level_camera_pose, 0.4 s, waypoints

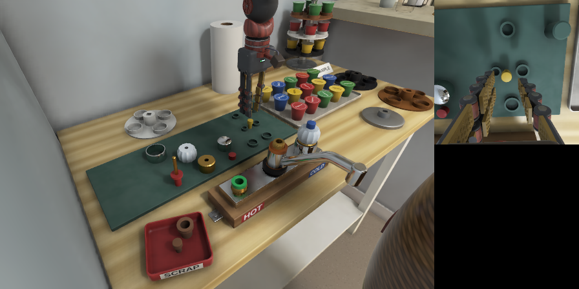R 100 380 664, 0 100 0, 81 0 59, 34. Camera 471, -1 62 78, 100 2 0
R525595416500600500581500559034

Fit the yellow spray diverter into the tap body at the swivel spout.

R525602416500600500581499559034
